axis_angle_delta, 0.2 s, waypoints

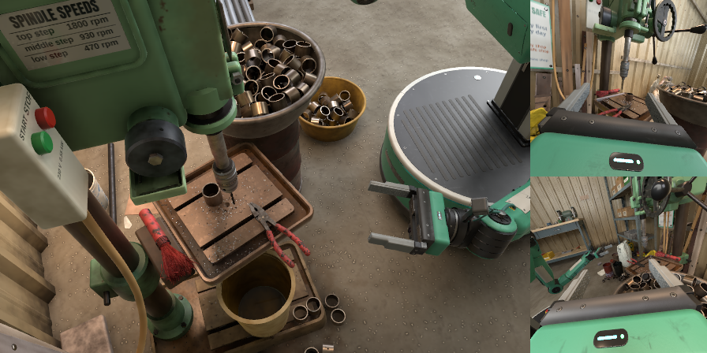R 552 -212 292, 15 99 -7, 99 -15 -4, 110. L 535 357 147, 91 -37 20, -36 -93 -7, 104. Camera 760 709 809, -6 -59 -80, -97 22 -9

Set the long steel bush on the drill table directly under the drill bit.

right position: 0.0 0.0 0.0
left position: 0.8 -2.4 -1.0; rotation: -0.23 -0.46 0.86 5.8; gripper: 9.8
